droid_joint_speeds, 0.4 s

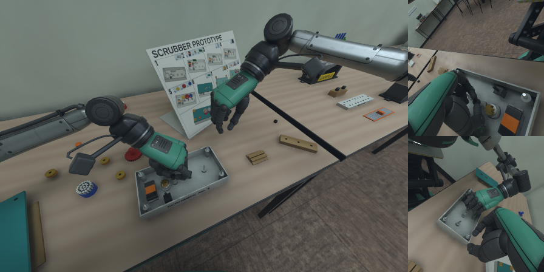R joints 120 39 -92 88 136 -81 -72, 514 -59 123, -3 6 -100, -50 87 7, 6, tips 15 31 125, 15 62 125, 7 43 74, -10 40 66, -21 39 59. L joints 87 58 -68 123 105 -69 -42, 419 80 29, -1 0 -100, 20 98 0, 3, tips 18 -33 106, 18 -58 108, 6 -44 68, -10 -42 60, -22 -41 54. Torso joints 92. Base. Head 0 26. Camera 243 0 372, 69 0 -72, 0 -100 0

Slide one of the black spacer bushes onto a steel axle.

[0.00, 0.00, 0.00, 0.00, 0.00, 0.00, 0.00, 0.93, 0.000, 0.000, 0.000, 0.000, 0.000, 0.000, 0.000, 0.000, 0.000, 0.000, 0.000, 0.000, 0.000, 0.000, 0.000, -0.02, 0.00, -0.01, -0.01, -0.02, 0.01, -0.01, 0.99, 0.000, 0.000, 0.000, 0.000, 0.000, 0.000, 0.000, 0.000, 0.000, 0.000, 0.000, 0.000, 0.000, 0.000, 0.000, 0.000, 0.000, 0.000, 0.000, 0.00, 0.00]
